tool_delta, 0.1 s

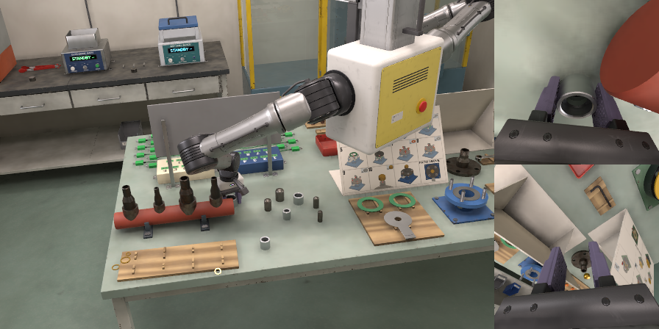R 514 707 1839, 0 100 0, 35 0 94, 34. L -119 1025 1520, 0 100 0, -92 0 -39, 45. Base. Camera 1045, -3 50 87, 100 6 0

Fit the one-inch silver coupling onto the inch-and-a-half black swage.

R500500500500500500500 L499501466500500500491 B500500500
